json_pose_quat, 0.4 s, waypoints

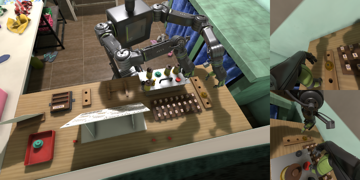R 534 99 989, 1 -1 -100, 94 34 1, 36, tips 15 22 124, 24 72 125, 7 72 126, -10 41 65, -21 40 59. L 665 255 928, -1 0 -100, -99 -15 1, 56, tips 15 -11 124, 24 -82 125, 6 -82 125, -10 -40 66, -21 -40 60. Base. Camera 774 -417 1645, -40 25 -88, 52 86 1
{"right": {"position": [0.534, 0.099, 0.989], "rotation": [0.006, 0.577, 0.817, -0.001], "gripper": 0.036, "thumb": [0.015, 0.022, 0.124], "index": [0.024, 0.072, 0.125], "middle": [0.007, 0.072, 0.126], "ring": [-0.010, 0.041, 0.065], "little": [-0.021, 0.040, 0.059]}, "left": {"position": [0.665, 0.255, 0.928], "rotation": [0.005, 0.757, -0.653, -0.002], "gripper": 0.056, "thumb": [0.015, -0.011, 0.124], "index": [0.024, -0.082, 0.125], "middle": [0.006, -0.082, 0.125], "ring": [-0.010, -0.040, 0.066], "little": [-0.021, -0.040, 0.060]}, "base": [0.000, 0.000, 0.000]}

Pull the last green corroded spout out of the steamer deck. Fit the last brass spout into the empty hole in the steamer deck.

{"right": {"position": [0.432, 0.007, 1.022], "rotation": [0.005, 0.576, 0.817, -0.003], "index": [0.024, 0.073, 0.125], "ring": [-0.010, 0.041, 0.066], "little": [-0.021, 0.039, 0.060]}, "left": {"position": [0.698, 0.219, 0.882], "rotation": [0.004, 0.757, -0.653, -0.001], "middle": [0.006, -0.083, 0.125]}}
